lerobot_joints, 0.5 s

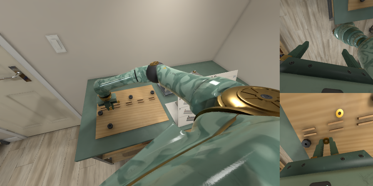R joints 75 19 -98 73 101 -85 104, 501 -96 910, 1 1 -100, -37 -93 -1, 19. L joints 106 68 -84 127 148 -125 60, 345 290 1196, 0 0 -100, -70 -71 0, 110. Torso joints 430. Base. Head -37 49. Camera 101 -47 1465, 53 -40 -75, -60 -80 0
{"right_j1.pos": 75.3, "right_j2.pos": 18.6, "right_j3.pos": -97.8, "right_j4.pos": 73.4, "right_j5.pos": 101.4, "right_j6.pos": -85.3, "right_j7.pos": 104.2, "right_grip.pos": 18, "left_j1.pos": 105.7, "left_j2.pos": 68.4, "left_j3.pos": -84.4, "left_j4.pos": 126.9, "left_j5.pos": 148.4, "left_j6.pos": -125.4, "left_j7.pos": 59.9, "left_grip.pos": 100, "t1.pos": 430.2, "forward.pos": 0.0, "left.pos": 0.0, "turn_left.pos": 0.0, "pan.pos": -37.1, "tilt.pos": 48.6}

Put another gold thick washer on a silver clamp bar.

{"right_j1.pos": 87.1, "right_j2.pos": 32.3, "right_j3.pos": -97.9, "right_j4.pos": 91.6, "right_j5.pos": 112.3, "right_j6.pos": -93.9, "right_j7.pos": 116.2, "right_grip.pos": 0, "left_j1.pos": 105.8, "left_j2.pos": 68.3, "left_j3.pos": -84.4, "left_j4.pos": 126.9, "left_j5.pos": 148.4, "left_j6.pos": -125.5, "left_j7.pos": 60.0, "left_grip.pos": 100, "t1.pos": 430.1, "forward.pos": 0.0, "left.pos": 0.2, "turn_left.pos": 0.0, "pan.pos": -37.1, "tilt.pos": 48.6}
